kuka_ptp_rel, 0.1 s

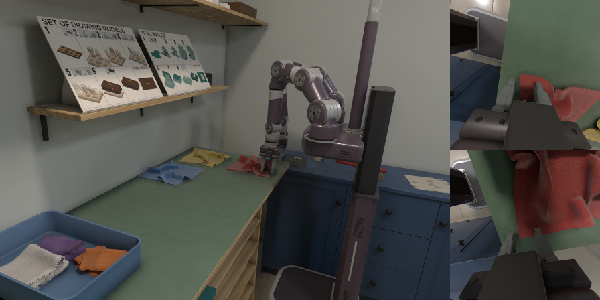R joints -1 38 32 119 -1 -12 -90, 325 -184 899, 5 0 -100, 100 4 5, 42. L joints -34 41 27 113 1 -5 129, 315 16 900, 5 -3 -100, 99 10 4, 42. Torso joints 827. Base. Camera -75 1515 1463, 37 -88 -29, -91 -40 5

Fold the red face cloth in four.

R: PTP_REL {A1 -0.02, A2 0.45, A3 0.16, A4 -0.34, A5 0.03, A6 -0.27, A7 0.00}
L: PTP_REL {A1 0.08, A2 0.42, A3 0.12, A4 -0.34, A5 -0.11, A6 -0.20, A7 0.03}
